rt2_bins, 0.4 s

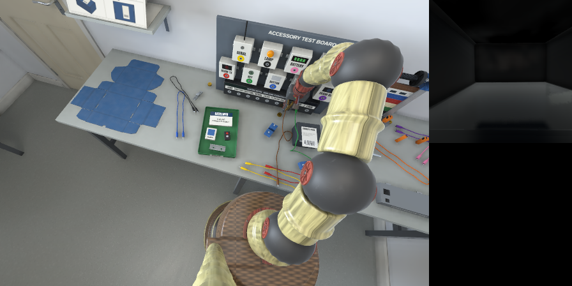R 671 -175 77, 18 -3 -98, -22 -98 -1, 10. Base. Camera 40 193 911, 43 2 -90, 5 -100 0

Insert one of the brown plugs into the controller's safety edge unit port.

0 128 128 128 128 128 128 204 128 128 128
